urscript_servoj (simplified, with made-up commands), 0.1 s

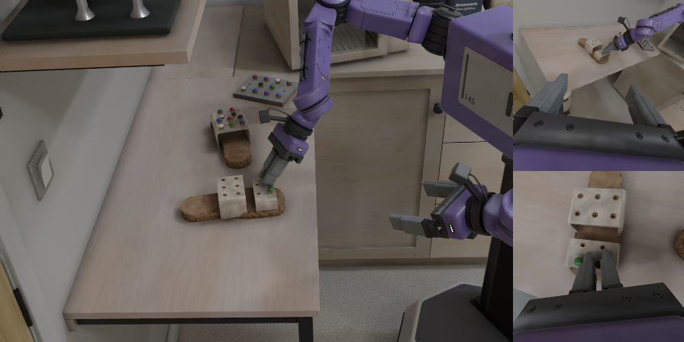R joints 109 45 61 108 43 68 58, 601 -185 70, 59 -3 -80, -6 -100 0, 14. L joints 152 1 -30 104 113 -110 89, 514 249 256, 29 -88 -38, -93 -35 8, 94. Torso joints 761. Camera 1109 972 1024, -31 -74 -59, -90 43 -7
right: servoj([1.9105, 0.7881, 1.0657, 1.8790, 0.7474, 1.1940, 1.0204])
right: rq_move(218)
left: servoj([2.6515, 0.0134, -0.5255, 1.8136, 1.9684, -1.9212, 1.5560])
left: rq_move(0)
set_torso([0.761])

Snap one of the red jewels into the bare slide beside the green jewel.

right: servoj([1.9238, 0.7840, 1.0653, 1.8840, 0.7690, 1.2121, 1.0038])
right: rq_move(177)
left: servoj([2.6564, 0.0130, -0.5267, 1.8160, 1.9674, -1.9227, 1.5580])
